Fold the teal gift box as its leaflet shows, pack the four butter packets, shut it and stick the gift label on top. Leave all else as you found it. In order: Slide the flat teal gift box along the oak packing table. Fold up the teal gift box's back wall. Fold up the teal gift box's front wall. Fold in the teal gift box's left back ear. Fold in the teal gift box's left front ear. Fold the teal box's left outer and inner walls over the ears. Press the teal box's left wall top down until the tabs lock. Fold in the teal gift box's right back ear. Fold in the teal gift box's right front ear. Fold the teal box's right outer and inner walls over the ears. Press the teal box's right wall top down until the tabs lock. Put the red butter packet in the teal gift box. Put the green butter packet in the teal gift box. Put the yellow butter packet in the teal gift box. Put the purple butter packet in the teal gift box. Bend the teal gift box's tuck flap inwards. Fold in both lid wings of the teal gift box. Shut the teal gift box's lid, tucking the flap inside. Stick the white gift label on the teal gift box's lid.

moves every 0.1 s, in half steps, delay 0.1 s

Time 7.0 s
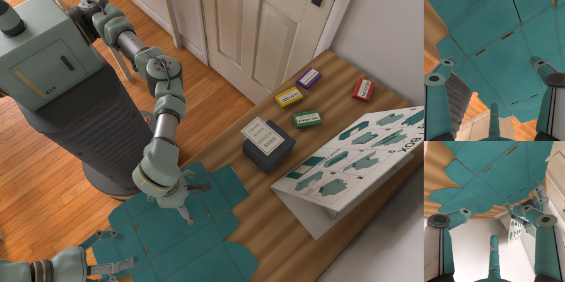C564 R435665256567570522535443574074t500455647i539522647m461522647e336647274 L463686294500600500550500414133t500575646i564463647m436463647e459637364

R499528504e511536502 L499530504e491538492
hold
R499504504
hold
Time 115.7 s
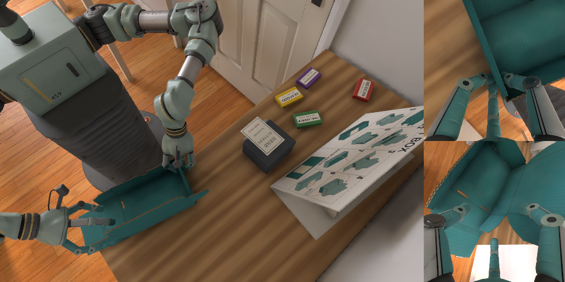C564 R413677277570571512543472414092t500446646i547527646m454527647e303653273 L462693321495593465418476448005t500517646i507497645m496495644e486630409

R568488593555506519500
R584498593545506515500
R593510588532504512500
R598522579
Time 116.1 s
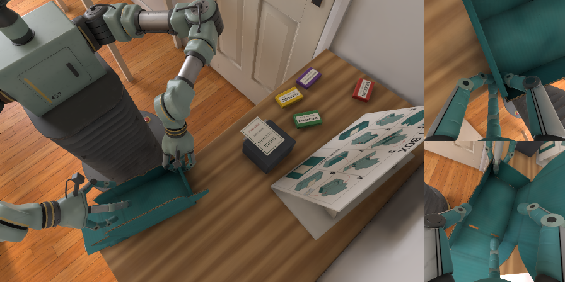C564 R424675292563571532541504409092t500446646i547527646m454527646e317653272 L462693321495593465418476448005t500517646i507497645m496495644e486630409

R591524565
R561518542
Lm509508494
hold
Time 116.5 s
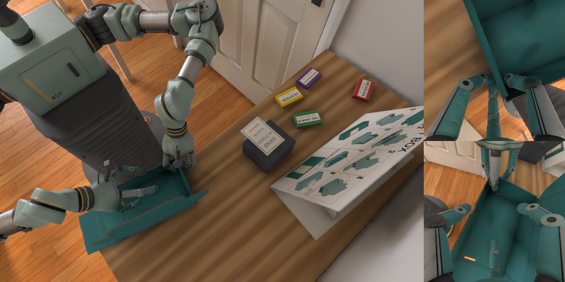C564 R437679302561571535541510409092t500446646i547527646m454527646e333656274 L463693322494593465418475448005t500517646i507497645m496495644e486630409

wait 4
R497496500
hold
hold
hold
